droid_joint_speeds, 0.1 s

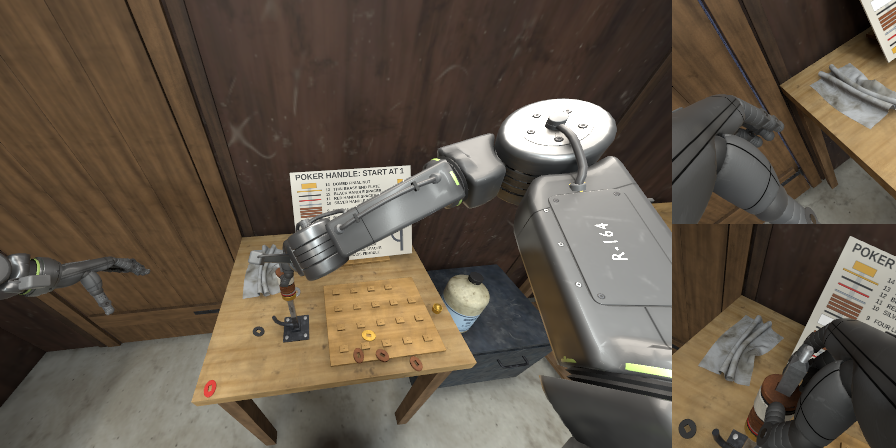R joints 117 23 -117 123 56 -58 128, 465 30 238, 3 37 -93, 100 -8 0, 14, tips 14 20 91, 15 56 92, 6 37 56, -8 35 50, -18 34 46. L joints 109 78 -118 94 117 -44 -6, 521 371 201, -9 -33 -94, -97 26 0, 81, tips 13 10 103, 18 -89 104, 3 -90 105, -11 -90 102, -24 -88 86. Torso joints 719. Base. Camera 138 -16 621, 76 -16 -62, -21 -98 0

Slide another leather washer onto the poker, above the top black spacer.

[0.01, 0.05, -0.01, 0.04, -0.02, 0.00, -0.01, 0.78, -0.011, -0.007, 0.003, -0.010, 0.004, 0.009, 0.000, 0.000, 0.000, 0.000, 0.000, 0.000, 0.000, 0.000, 0.000, 0.00, 0.00, 0.00, 0.00, 0.00, 0.00, 0.00, 0.00, 0.000, 0.000, 0.000, 0.000, 0.000, 0.000, 0.000, 0.000, 0.000, 0.000, 0.000, 0.000, 0.000, 0.000, 0.000, 0.000, 0.000, 0.000, 0.00]
